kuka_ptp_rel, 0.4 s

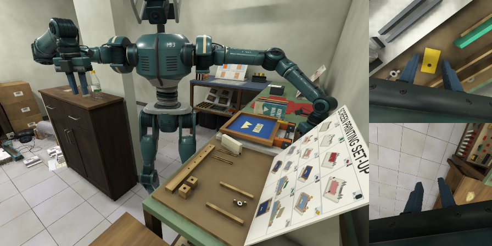R joints 95 63 -75 122 -78 104 -120, 367 -254 293, 1 0 -100, -1 100 0, 29. L joints 62 88 -99 61 105 -66 -18, 254 685 25, -15 -3 -99, -22 97 0, 43. Torso joints 478. Base. Camera 967 202 450, -90 -9 -42, -9 100 -1

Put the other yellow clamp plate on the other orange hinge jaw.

L: PTP_REL {A1 0.03, A2 -0.03, A3 0.05, A4 -0.24, A5 0.13, A6 -0.06, A7 -0.19}
L: GRIP(3.3)
